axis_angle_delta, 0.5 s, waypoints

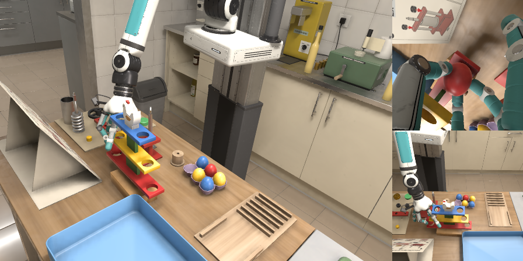R 608 233 112, 29 32 -90, -92 33 -18, 35, tips 0 -26 146, 89 -29 145, 15 21 146, -15 21 146, -97 -32 142. Base. Camera 876 994 657, -52 -68 -52, -83 56 9

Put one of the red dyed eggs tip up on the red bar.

position: 0.2 0.3 -0.6; rotation: 0.45 -0.82 0.36 0.1; gripper: 3.6; thumb: 0.0 -0.1 0.0; index: 0.1 0.0 0.0; middle: 0.1 0.0 0.0; ring: 0.0 0.1 0.0; little: -0.2 0.0 -0.1
base: 0.0 0.0 0.0
